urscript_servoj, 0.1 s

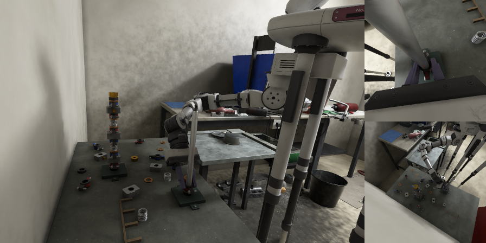R joints -11 79 -100 109 -69 52 -52, 272 478 806, -67 24 -71, 34 94 -1, 29. Torso joints 604. Base. Camera -127 906 1167, 70 -67 -25, -67 -74 8
servoj([-0.1959, 1.3741, -1.7457, 1.8942, -1.2110, 0.9024, -0.9101])
rq_move(188)
set_torso([0.604])
set_base([0.000, 0.000, 0.0000])

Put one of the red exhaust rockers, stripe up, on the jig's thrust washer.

servoj([-0.1981, 1.3723, -1.7457, 1.8898, -1.2107, 0.9030, -0.9125])
rq_move(144)
set_base([0.000, 0.000, 0.0004])
